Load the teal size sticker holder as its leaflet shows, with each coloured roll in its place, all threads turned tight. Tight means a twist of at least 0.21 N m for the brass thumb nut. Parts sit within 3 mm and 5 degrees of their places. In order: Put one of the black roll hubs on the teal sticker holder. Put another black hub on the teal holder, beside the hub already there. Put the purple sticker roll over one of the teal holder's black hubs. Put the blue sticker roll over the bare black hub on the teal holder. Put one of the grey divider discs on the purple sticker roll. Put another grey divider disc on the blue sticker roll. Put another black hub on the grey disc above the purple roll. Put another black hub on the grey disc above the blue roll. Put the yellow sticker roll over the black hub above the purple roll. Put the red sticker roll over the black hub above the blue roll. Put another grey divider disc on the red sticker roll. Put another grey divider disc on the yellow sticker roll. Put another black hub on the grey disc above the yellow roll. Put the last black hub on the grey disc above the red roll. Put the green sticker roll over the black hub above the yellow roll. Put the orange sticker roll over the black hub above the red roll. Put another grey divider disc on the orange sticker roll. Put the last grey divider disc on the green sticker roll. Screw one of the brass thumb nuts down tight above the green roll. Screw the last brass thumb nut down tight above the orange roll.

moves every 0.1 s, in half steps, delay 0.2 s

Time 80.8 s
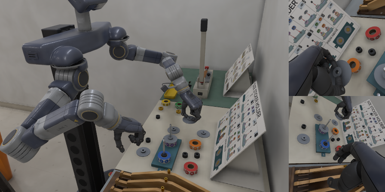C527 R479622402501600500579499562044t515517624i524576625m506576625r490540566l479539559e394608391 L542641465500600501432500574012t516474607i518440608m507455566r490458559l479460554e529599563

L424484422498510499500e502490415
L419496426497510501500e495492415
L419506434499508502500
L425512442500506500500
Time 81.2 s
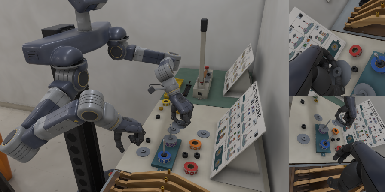C527 R479622402501600500579499562044t515517624i524576625m506576625r490540566l479539559e394608391 L526637447500600500438500579012t516474607i518440608m507455566r490458559l479460554e530596544

L439512454498508499500
L455510467498508499500
L474506485
hold
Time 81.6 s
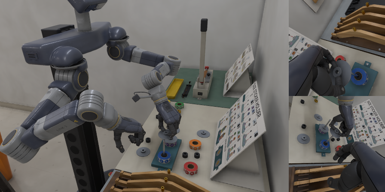C527 R479622401501600500579499562044t515517624i524576625m506576625r490540566l479539559e394608391 L513640436500600500443500582012t516474607i518440608m507455566r490458559l479460554e527597531

hold
L501498503
hold
L501504503
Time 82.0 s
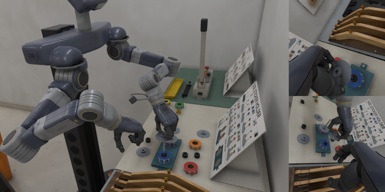C527 R479622402501600500579499562044t515517624i524576625m506576625r490540566l479539559e394608391 L512640435500600500443500582012t516474607i518440608m507455566r490458559l479460554e527597530

L502510504499500502500
L502512504
L501508503
L501508503
L498510503e500498500
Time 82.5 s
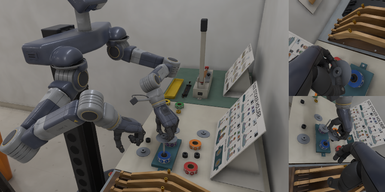C527 R479622402501600500579499562044t515517624i524576625m506576625r490540566l479539559e394608391 L512642435499600500443500582012t516474607i518440608m507455566r490458559l479460554e527599531

L498514503
L499520502
L501540503
L498560503
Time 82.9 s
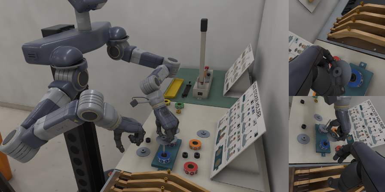C527 R479622402501600500579499562044t515517624i524576625m506576625r490540566l479539559e394608391 L512645435500600500443500582012t516474607i518440608m507455566r490458559l479460554e526600531

L499568502e491528503
L499564502
L498544503
L498522503
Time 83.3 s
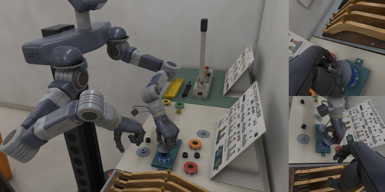C527 R479622402501600500579499562044t515517624i524576625m506576625r490540566l479539559e394608391 L512658435499600500443500582012t516474607i518440608m507455566r490458559l479460554e524606532

L501506503
hold
hold
hold
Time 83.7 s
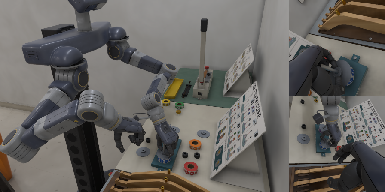C527 R479622402501600500579499562044t515517624i524576625m506576625r490540566l479539559e394608391 L512663435500600500443500582012t516474607i518440608m507455566r490458559l479460554e523608532

hold
L499498504
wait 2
R499498502499500502500 Lt500499499i500503499
L501496503i500501500
Lt500501500i500499500
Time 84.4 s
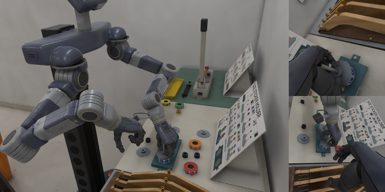C527 R479622401501600500579499562044t515517624i524576625m506576625r490540566l479539559e394608391 L512663435500600500443500582012t517474607i518440608m507455566r490458559l479460554e524608532

L499496504t499503500i500498500
L499494504t499504500i500497499
L499492502t499505500i500496500
L499476502t500506500i499489500m500501504r500500502l500500502
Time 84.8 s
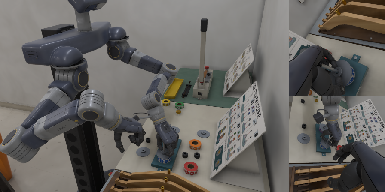C527 R479622401500600500579500562044t515517624i524576625m506576625r490540566l479539559e394607391 L513662436500600500443500582015t516476607i518438608m507455566r490458559l479460554e524607533

L497458501t500502500m500501505r500500503
L499438502t501499500m500500506r500499503e512468493
L498422503m499500504r500500502l500500502e514458490
L499406502i499499500r500500502e512454489
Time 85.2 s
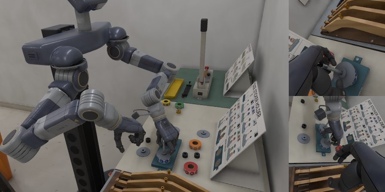C527 R479622401500600500579500562044t515517624i524576625m506576625r490540566l479539559e394608391 L512656435500600500443500582024t516481607i517428608m507457570r490458562l478460556e525604532

L499404504m500500502l500500502e511454491
L508432524500496500500m500500501r500500502
R502500508 L516466547500490500500r500501501
R512502532497502501500 L527476571502490501500r500501501l501501501
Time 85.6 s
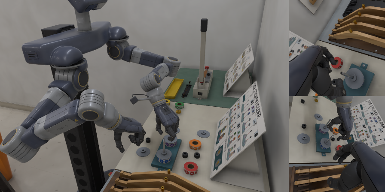C527 R479622401500600500579500562044t515517624i524576625m506576625r490540566l479539559e394607391 L513637436500600499443500582023t517480607i516426608m506456574r490458564l478460558e528595532

R522506561 L534474586r500501501e518492577
R531510583500502500500 L537472595500496500500e514490589
R537512599 L537470595r500501501l500501501e506494591
R538514605 L537468592500496500500e499496591
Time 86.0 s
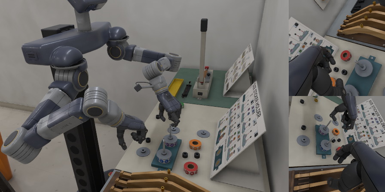C527 R482623410500600499579501561044t515517624i524576625m506576625r490540566l479539559e398609390 L519631452500600500438500579023t517480607i516426608m506456574r490459565l479461559e531594549

R536516604 L535468591501494498500e495492590
R536516604 L534468593503492499500e490490587
R535516606 L535466591502488501500e483492585
R532518606 L535462591502482501500e481490579
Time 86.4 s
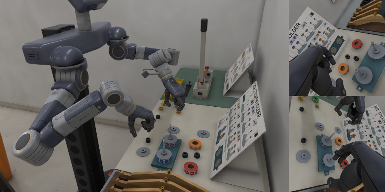C527 R491626432499600499580501561044t515517624i524576625m506576625r490540566l479539559e411609387 L527624472500600500435501576023t517480607i516426608m506456574r490460566l478461560e529593569

R529520607 L535460591500478500500e477486574
R527522607501502498500 L534458588500474500500e476484568
R527522607501504498500 L534456588502472501500e474482560
R523526605500506500500 L533456587502468501500e474482553
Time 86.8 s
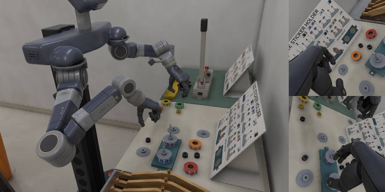C527 R497631456499600499580501561044t515517624i524576625m506576625r490540566l479539559e433610386 L534616492500600499425500566023t517480607i516426608m506456574r490460566l478461560e524590586

R522532604500506500500 L534456586500466500500e473480551
R520536603501508498500 L534454586501466498500e472478549
R518538602501508498500 L532456584503468499500e471478546
R515544599501510498500 L530460581502472501500
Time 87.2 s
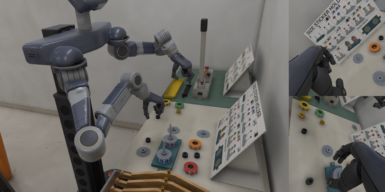C527 R503637479499600499582501557044t515517624i524576625m506576625r490540566l479539559e457612397 L542606511500600499411500546023t517480607i516426608m506456574r490460566l478461560e517586597

R513548598500510500500 L527464574500476500500
R514552597500510500500 L522470561501482498500
R514554594501510498500e547524585 L518478546501486498500
R513554588501510498500e539520582 L509486523
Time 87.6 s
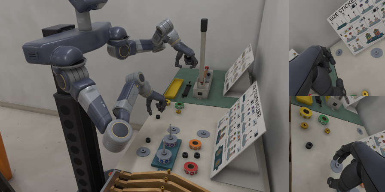C527 R506647501499600499586501551044t515517624i524576625m506576625r490540566l479539559e472618415 L548598529500600500404500527023t517480607i516426608m506456574r490460566l478461560e511584605

R511550580501512498500e528518579
R508542563501512498500 L497498498502500501500
R506532545501510498500
R503516524
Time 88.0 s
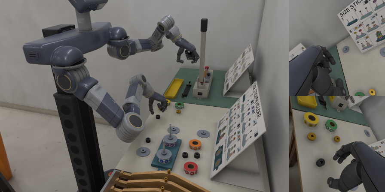C527 R508659520499600499590501544044t515517624i524576625m506576625r490540566l479539559e479622432 L550596533500600500403500523023t517480607i516426608m506456574r490460566l478461560e510583606

R498504506500502500500
hold
hold
R499498497
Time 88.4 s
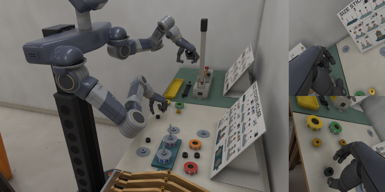C527 R509662525499600499591501541044t515517624i524576625m506576625r490540566l479539559e479623436 L550596533500600500403500523023t517480607i516426608m506456574r490460566l478461560e510583606

hold
R499498497 L497498498
R501498496 L496498495
hold
hold
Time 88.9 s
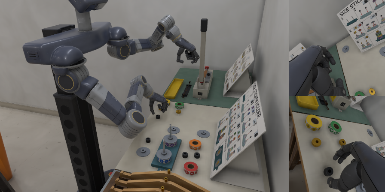C527 R509662525499600499591501541044t515517624i524576625m506576625r490540566l479539559e479623436 L550596533500600500403500523023t517480607i516426608m506456574r490460566l478461560e510583606

hold
R494520501501500498500t500505500i500495500m500495500
R492540502
R493538500t500505500m500495500
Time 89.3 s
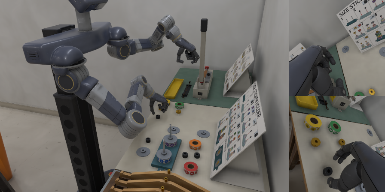C527 R509662524500600500591500541044t515517624i524576625m506576625r490540566l479539559e479624435 L550596533500600500403500523023t517480607i516426608m506456574r490460566l478461560e510583606

R496524499t500504500i500495500m500495500e495504497
R498510499t500504500m500495500
Rt500504500i500495500m500495500
R498500499t500504500i500495500m500495500
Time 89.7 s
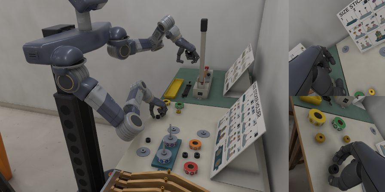C527 R509669525500600500591500541032t515523624i524570625m506569625r490540566l479539559e477626435 L550596533500600500403500523023t517480607i516426608m506456574r490460566l478461560e510583606

Rt500504500i500495500m500495500
Rt500504500i500495500m500495500
Rt500505500i500495500m500495500
Rt499500500i500495500m500499500
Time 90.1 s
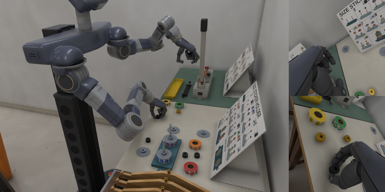C527 R509670525500600500591500541021t515527624i524564625m506563625r490540566l479539559e477626435 L550596533500600500403500523023t517480607i516426608m506456574r490460566l478461560e510583606

Rt500501500i500499500m500499500
Rt500508498i499497499m500497498r500500499l500500499
Rt502516496i499496498m500494497r500500497l500500497
Rt501514496
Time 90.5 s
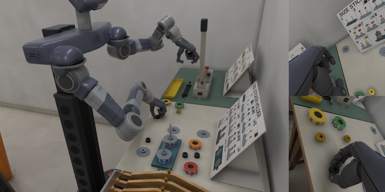C527 R509670525500600500591500541019t515527625i524561626m506562626r490540566l479539559e477626435 L550596533500600500403500523023t517480607i516426608m506456574r490460566l478461560e510583606

R496500499i499494498m500493498r500500497
Ri499493498r500500497l501501498
Rt501512497l501501498
Rt501513496r500500497l501501498
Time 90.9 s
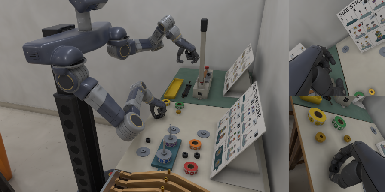C527 R508670525500600500591500541016t515530624i524561625m506562625r490540562l479539557e477626435 L550596533500600500403500523023t517480607i516426608m506456574r490460566l478461560e510583606

Rr500500497l500500498
R498494499t501514496m499493497l500500498
R501486498r500501497l500500498
R501472498t501515496i498493498m499492497l500501498
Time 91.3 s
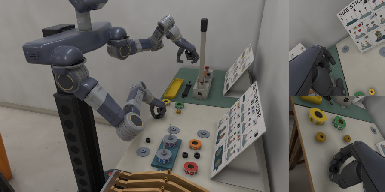C527 R508669525500600500591500541016t515530624i524561625m506561626r490540559l479540553e477626435 L550596533500600500403500523023t517480607i516426608m506456574r490460566l478461560e510583606

R498458499
R501452484r499501499
R506460458l500501499e500484464
R511464433r499501499e489484442
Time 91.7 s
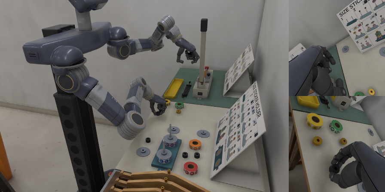C527 R509662524500600500591500541016t515530624i523561625m505561626r490541557l479541552e478624434 L550596533500600500403500523023t517480607i516426608m506456574r490460566l478461560e510583606

R517460415500502500500e478484429
R518456406e471482425
R516454405t501517495i499491497m500491496r500501500e467480424
R513454405e462478428
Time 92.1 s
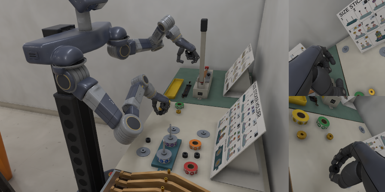C527 R513653506500600500592499540016t515530624i523561625m505561626r490542556l478542551e474620420 L550596533500600500403500523023t517480607i516426608m506456574r490460566l478461560e510583606

R512454407e459476432
R510456406500498500500e454476435
R510458403e448476438
R510462403
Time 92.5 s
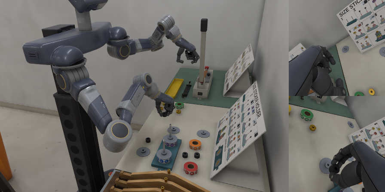C527 R517643486500600500591499541016t515530624i524561625m506561625r490543556l478542551e465615404 L550596533500600500403500523023t517480607i516426608m506456574r490460566l478461560e510583606

R509468407
R508476421
R506482437 L497500501
R504490459
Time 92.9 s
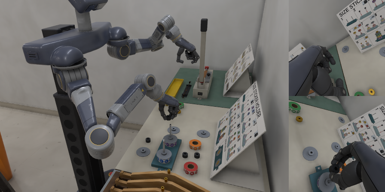C527 R520636466500600501591499541016t515530624i524561625m506561625r490543556l478542551e453612394 L550596533500600500403500523023t517480607i516426608m506456574r490460566l478461560e510583606

R500496483499502502500
R499498497
hold
hold
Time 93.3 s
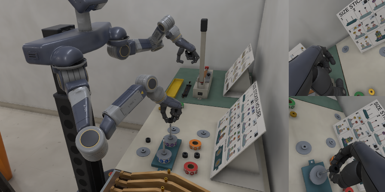C527 R520635461500600500591500541016t515530624i524561625m506561625r490543556l478542551e451611392 L550596533500600500403500523023t517480607i516426608m506456574r490460566l478461560e510583606

hold
R497508501
R498518503
R498518503
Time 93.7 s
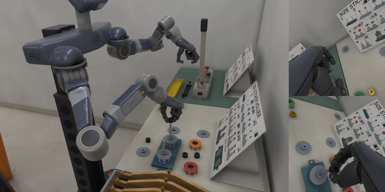C527 R520636461500600500591500541016t515530624i524561625m506561625r490543556l478542551e451611392 L550596533500600500403500523023t517480607i516426608m506456574r490460566l478461560e510583606

R497512501e494502498
R498508499
R498510499
R497516501
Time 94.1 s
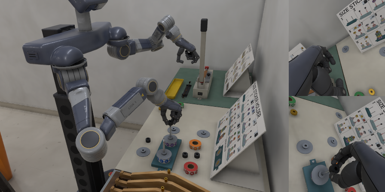C527 R521639461500600500591500540016t515530624i524561625m506561625r490543556l478542551e449612393 L550596533500600500403500523023t517480607i516426608m506456574r490460566l478461560e510583606

R497522501
R498534499
R498548499
R497556501
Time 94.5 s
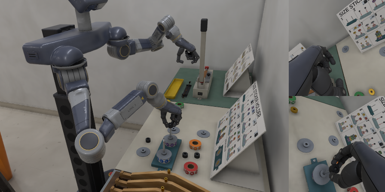C527 R521644461500600500591500541016t515530624i524561625m506561625r490543556l478542551e447615394 L550596533500600500403500523023t517480607i516426608m506456574r490460566l478461560e510583606

R497554501e480522508
R497538501
R498518499
R500506500
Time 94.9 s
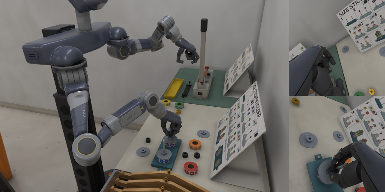C527 R520655461500600500591500540016t515530624i524561625m506561625r490543556l478542551e443620395 L550596533500600500403500523023t517480607i516426608m506456574r490460566l478461560e510583606

hold
R497500501
hold
Rt500513496i499493498m500494497
R497498501t500504499i500498499m500498499
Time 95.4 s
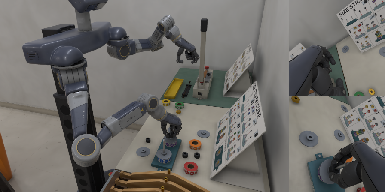C527 R521656461500600500591500540016t515530624i524560625m506561625r490543556l478542551e443621396 L550596533500600500403500523023t517480607i516426608m506456574r490460566l478461560e510583606

Rt500499500i500501500m500501500
R498496499t500498500i500502500m500502500
R498494499501500498500t500497500i500504500m500503500
Rt500496500i500504500m500504500
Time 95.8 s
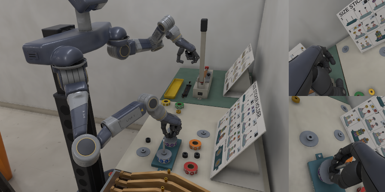C527 R520656461500600500591500540019t515528624i524562625m506562625r490543556l478542551e443621396 L550596533500600500403500523023t517480607i516426608m506456574r490460566l478461560e510583606

R497494501t500489500i500513500m500513500r500500503l500498504
R497482501t500491500r500499504l500499503
R499468502t500494500r500498507l501498506
R497454501l500500503
